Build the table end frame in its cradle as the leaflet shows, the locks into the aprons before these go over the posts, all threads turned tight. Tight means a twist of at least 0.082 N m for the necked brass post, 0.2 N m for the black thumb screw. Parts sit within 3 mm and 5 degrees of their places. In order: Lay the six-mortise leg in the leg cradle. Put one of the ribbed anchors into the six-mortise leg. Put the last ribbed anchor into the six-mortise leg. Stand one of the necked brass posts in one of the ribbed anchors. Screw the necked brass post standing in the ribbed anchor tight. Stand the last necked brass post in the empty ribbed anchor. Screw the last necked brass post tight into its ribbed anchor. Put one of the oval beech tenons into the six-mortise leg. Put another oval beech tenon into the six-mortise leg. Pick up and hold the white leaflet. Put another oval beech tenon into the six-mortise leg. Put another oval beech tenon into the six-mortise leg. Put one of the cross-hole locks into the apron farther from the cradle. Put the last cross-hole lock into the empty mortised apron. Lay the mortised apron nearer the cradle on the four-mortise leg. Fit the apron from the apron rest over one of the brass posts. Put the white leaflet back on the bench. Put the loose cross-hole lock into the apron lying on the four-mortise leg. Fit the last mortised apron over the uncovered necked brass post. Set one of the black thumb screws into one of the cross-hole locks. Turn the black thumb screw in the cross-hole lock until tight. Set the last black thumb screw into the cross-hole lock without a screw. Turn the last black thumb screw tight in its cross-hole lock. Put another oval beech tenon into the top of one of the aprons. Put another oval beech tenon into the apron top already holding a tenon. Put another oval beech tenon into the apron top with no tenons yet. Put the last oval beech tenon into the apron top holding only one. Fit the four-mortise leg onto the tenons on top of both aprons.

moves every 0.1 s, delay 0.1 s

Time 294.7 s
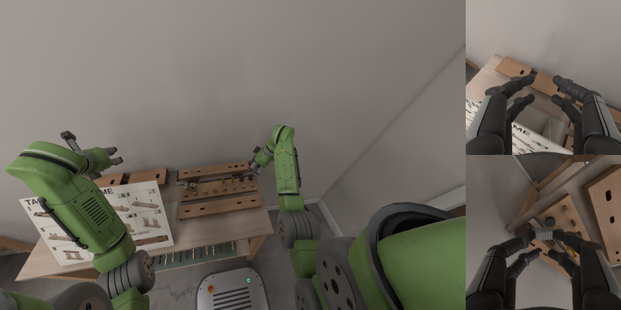C548 R527652367469594514459500409024t518482647i518522647m482514646r482485646e545617284 L393600333464571561583494556029t518522647i518478647m482478647r482522647e435618256

R498499498 B500447500
Rt500503499i499496498m500501500r500499500 B499454501
Ri499496499m500502501 B499463500
Rt500502499i499497499r500498501 B500471500
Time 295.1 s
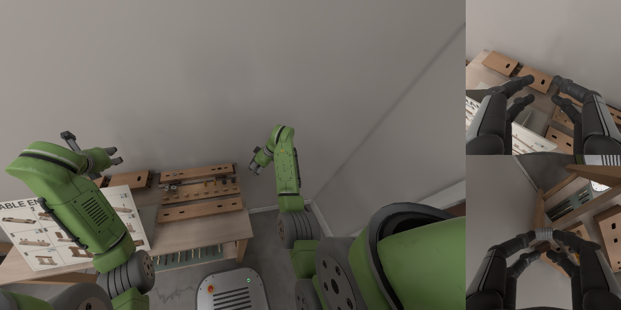C549 R527653367469594514459500409024t518482647i518522647m482513645r482487645e545617284 L393600333464571561583495556029t518522647i518478647m482478647r482522647e436618255

Rm500502501r500498501 B500481500
Rt500501500 B500491500
Rt500502500i499496499
Rt500503500i499495499m500499500r500501500
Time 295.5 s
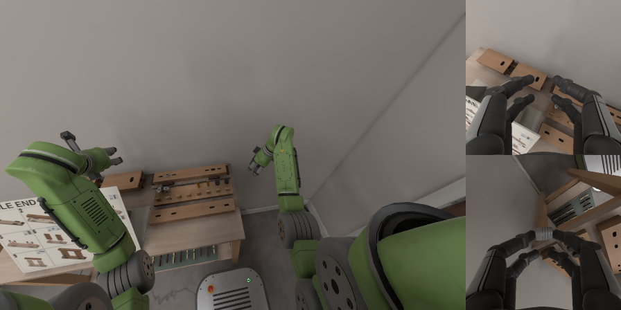C549 R526653367469594514459500409025t518481647i518522647m482514646r482485646e546617285 L393600333464571561583495556029t518522647i518478647m482478647r482522647e437618256

Rt500503499i499496499
Ri499497499m500500499r500500499
Rt500502499i499498499m500501500r500499500
Ri499498499
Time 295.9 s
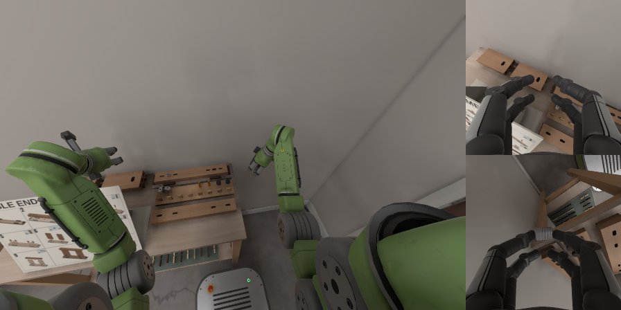C548 R527652367470594514459500409025t518481647i518522647m482514646r482486646e549617285 L394600333464571561583494556029t518522647i518478647m482478647r482522647e440618256

Ri499497500
Ri499496499
Ri499496499
Ri499497499
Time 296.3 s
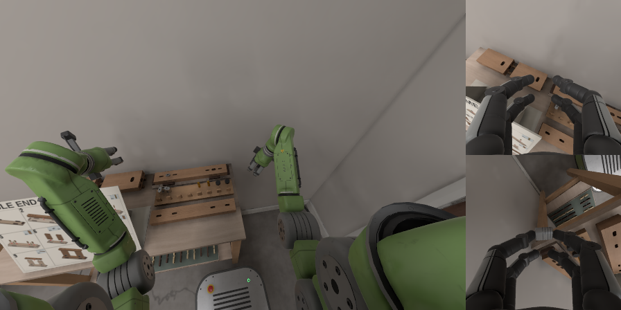C548 R527652367469594514459500409025t518481647i518522647m482515646r482485646e548617285 L393600333464571561583494556029t518522647i518478647m482478647r482522647e439618256

R497497497500499500500i499497499
R489492493500496501500i499497499
R477490487500492501500i499497499
R463494480499488501500i499497499
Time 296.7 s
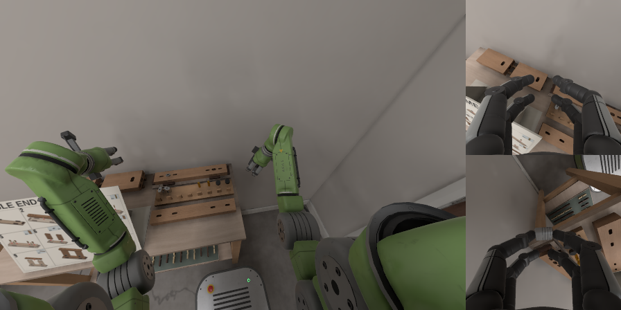C548 R524651366468594513462500407025t518481647i518522647m482515646r482485646e548616284 L393600333464571561583494556029t518522647i518478647m482478647r482522647e439618256

R452500474499485502500i499497499
R448502471499484502500i499497499
R448503470498484502500t500503499i499497499
R450504469497484502500i499496499
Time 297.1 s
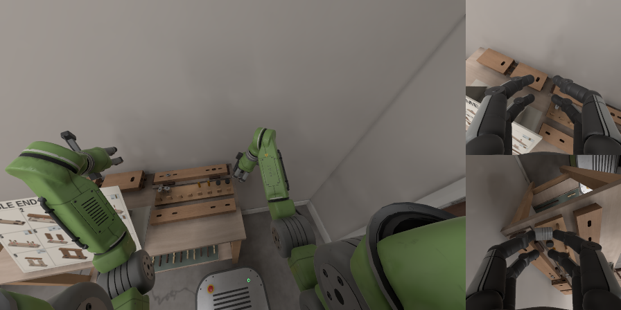C548 R505651355465594505482498402025t518481647i518522646m482515646r482485646e543617281 L393600333464571561583494556029t518522647i518478647m482478647r482522647e439618256

R451506467497485502500i499496499m500499500r500501500
R453507465498485502500i499496499
R454507463498484502500i499496499
R454508462499484502500i499496499
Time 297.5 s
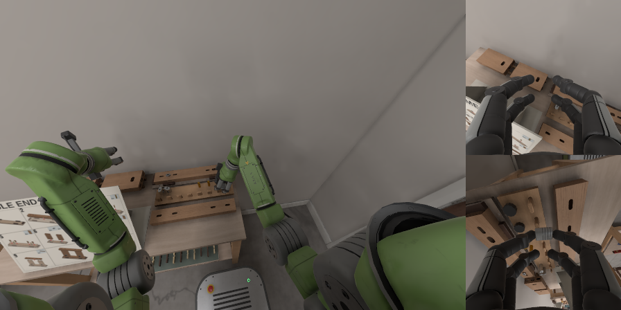C548 R485653341464593494504495400025t518481647i518522646m482514646r482486646e538618278 L393600333464571561583494556029t518522647i518478647m482478647r482522647e439618256

R455509462500483501500t500502499i499497499m500501500r500499500
R457510463502482500500i499497499
R464512468503484499500i499497499
R476514478503489500500t500503499i499495499m500499499r500501499e493503494
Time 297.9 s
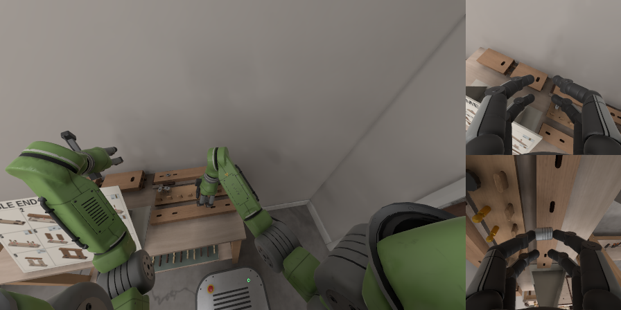C548 R466657325467593486528496404025t518481647i518522646m482515646r482485646e533620275 L393600333464571561583494556029t518522647i518478647m482478647r482522647e439618256

R487513487502494500500t500505498i499492498m500495498r500505498e497503496
R496507495t500507498i499490498m500494498r500506498e499502498
Ri499491498e500501499
R501499500500500501500t500504499i499495499m500501501r500499501
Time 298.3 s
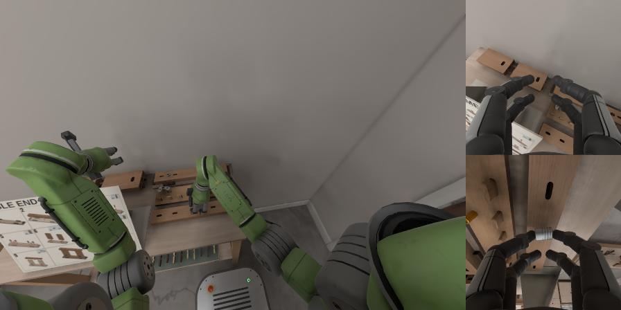C548 R461662321469594485536497407023t518482646i518521646m482510644r482489644e531621274 L394600333464571561583494556029t518522647i518478647m482478647r482522647e439618256

Ri499495498r500498501
Ri499494498
R501500499t500502500i499496499m500503501r500497501
R502503500i499496500
